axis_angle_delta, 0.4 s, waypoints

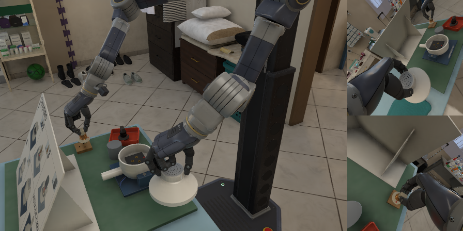R 622 -148 100, 0 0 -100, 100 -1 0, 7, tips 15 33 124, 24 56 125, 6 56 125, -9 40 59, -21 40 54. L 489 309 206, 0 0 -100, -82 57 0, 48, tips 14 -13 124, 23 -76 126, 6 -77 126, -10 -43 56, -22 -41 51. Base. Camera 717 772 666, -39 -76 -52, -88 47 -3

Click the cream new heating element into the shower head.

right position: -2.9 5.5 6.4; rotation: 0.20 0.34 0.92 0.4; gripper: 0.0; thumb: 0.2 2.2 -0.8; index: -0.2 -1.2 -0.5; middle: -0.1 -1.2 -0.6; ring: -0.1 0.2 -0.3; little: 0.0 0.1 -0.1
left position: 0.0 0.0 0.0; gripper: 3.3; thumb: 0.2 -2.7 -0.5; index: -0.1 1.3 -0.2; middle: 0.0 1.4 -0.3; ring: 0.0 0.1 0.0; little: 0.0 0.0 0.0
base: 0.0 0.0 0.0
